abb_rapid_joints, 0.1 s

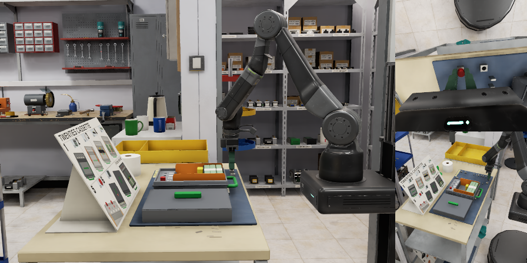R joints 27 42 100 0 37 -26, 417 -253 40, 0 0 -100, 1 100 0, 17. Torso joints 469. Base. Camera 550 1384 413, 0 -99 -14, -100 0 -1
MoveAbsJ [26.8,42.4,100.2,0.2,37.4,-26.1], vmax, fine, tool0;
g_MoveTo 16.7;
Set_torso [469.4];
Set_base [0.0,0.0,0.0];

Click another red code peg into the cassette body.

MoveAbsJ [26.9,39.3,99.7,0.2,41.0,-26.2], vmax, fine, tool0;
g_MoveTo 0.0;
